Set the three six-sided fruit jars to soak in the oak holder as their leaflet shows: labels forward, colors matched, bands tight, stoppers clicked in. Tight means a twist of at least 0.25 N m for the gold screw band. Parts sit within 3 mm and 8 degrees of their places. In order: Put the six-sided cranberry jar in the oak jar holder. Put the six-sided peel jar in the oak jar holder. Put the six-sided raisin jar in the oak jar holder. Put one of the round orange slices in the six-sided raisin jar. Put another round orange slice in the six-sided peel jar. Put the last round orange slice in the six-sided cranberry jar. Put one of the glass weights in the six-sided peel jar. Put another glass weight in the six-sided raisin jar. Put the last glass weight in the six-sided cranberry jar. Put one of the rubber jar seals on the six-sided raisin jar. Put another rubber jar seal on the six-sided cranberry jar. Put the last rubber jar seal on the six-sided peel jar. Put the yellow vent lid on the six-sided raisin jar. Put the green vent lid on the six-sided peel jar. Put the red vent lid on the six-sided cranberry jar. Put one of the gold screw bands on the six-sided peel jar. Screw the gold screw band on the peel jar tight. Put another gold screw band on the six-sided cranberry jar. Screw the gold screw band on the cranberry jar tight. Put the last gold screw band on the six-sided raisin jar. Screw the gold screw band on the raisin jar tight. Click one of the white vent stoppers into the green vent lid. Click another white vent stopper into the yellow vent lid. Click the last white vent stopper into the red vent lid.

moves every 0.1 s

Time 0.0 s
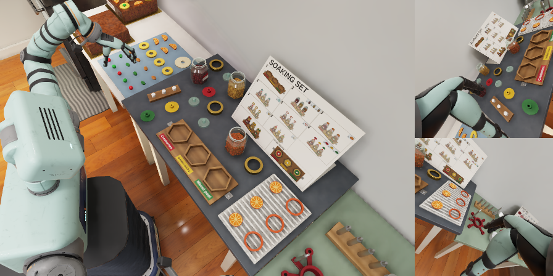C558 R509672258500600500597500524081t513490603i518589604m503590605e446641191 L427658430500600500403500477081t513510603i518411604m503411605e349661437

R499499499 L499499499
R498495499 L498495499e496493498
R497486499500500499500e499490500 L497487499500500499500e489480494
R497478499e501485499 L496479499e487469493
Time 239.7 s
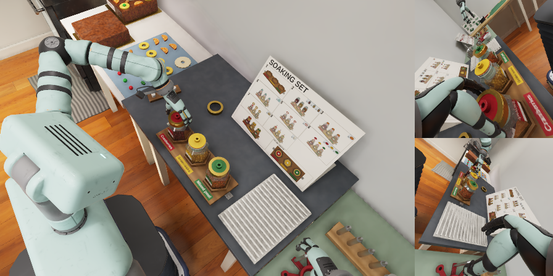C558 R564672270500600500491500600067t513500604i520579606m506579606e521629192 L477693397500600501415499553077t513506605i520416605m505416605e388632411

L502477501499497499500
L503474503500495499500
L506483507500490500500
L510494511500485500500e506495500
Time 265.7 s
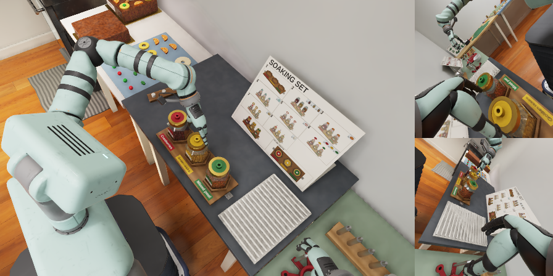C558 R564672270500600500491500600067t513500604i520579606m506579606e521630192 L496681373500600500438500578058t513509604i513413604m505463563e414632412

L492478513500496500500t500488501i500511501
L485491528500492500500t500487500i500513500e477496501
L479504540500488500500t500488500i500513500e469501502
L476509545500486500500t500488500i500513500e467503501
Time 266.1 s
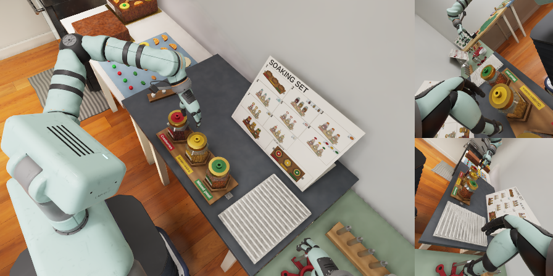C558 R564672270500600500491500600067t513500604i520579606m506579606e521630192 L489679386500600500427500569034t513493604i513430605m505463563e404630412

L476510546500486500500t500486500i500513500e469502499
L477510545500486500500t500495500i500504500e471503498
L477510544500486500500t500502500
L477510544501486501500t500499500i500503500
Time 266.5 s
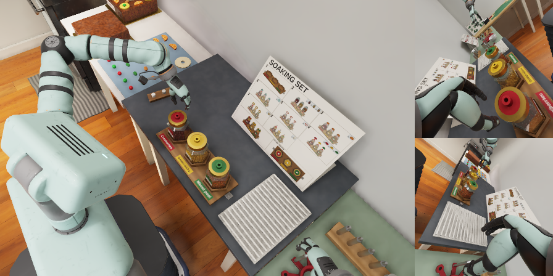C558 R564672270500600500491500600067t513500604i520579606m506579606e521630192 L479684406501600499414501552025t513487605i513436605m505464563e390632412

L478513544501486501500t500497500
L479517543500486500500
L479521541500487500500t500498500i500501500
L479523540501487500500t500490498i501510498m500500498
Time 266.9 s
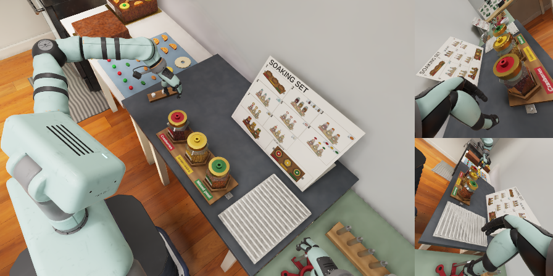C558 R564672270500600500491500600067t513500604i520579606m506579606e521630192 L470693425500600499406501533019t513483605i513440605m505464562e383634411

L479523540501487500500t500497500i500501500m501500500
L479523540501487500500t500492499i500507499m500500499
L480523539501487500500t500502501i499496501m500500501
L481522537501488500500
